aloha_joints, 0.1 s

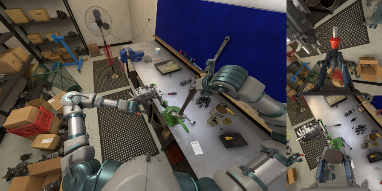R joints 124 51 -79 115 -87 97 61, 441 -221 577, 61 4 -79, 5 -100 -1, 31. L joints 102 39 -107 126 -108 85 0, 419 145 253, 33 16 -93, -94 0 -33, 18. Torso joints 564. Base. Head 9 50. Camera 45 -6 945, 63 10 -77, 15 -99 -1
[1.779, 0.685, -1.872, 2.202, -1.881, 1.480, 0.006, 0.19, 2.162, 0.895, -1.379, 2.004, -1.527, 1.690, 1.065, 0.32, 0.564, 0.000, 0.000, 0.000, 0.148, 0.880]

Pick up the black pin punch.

[1.780, 0.691, -1.873, 2.212, -1.885, 1.481, 0.012, 0.01, 2.169, 0.890, -1.375, 2.006, -1.521, 1.696, 1.074, 0.22, 0.564, -0.041, -0.026, -0.068, 0.147, 0.880]
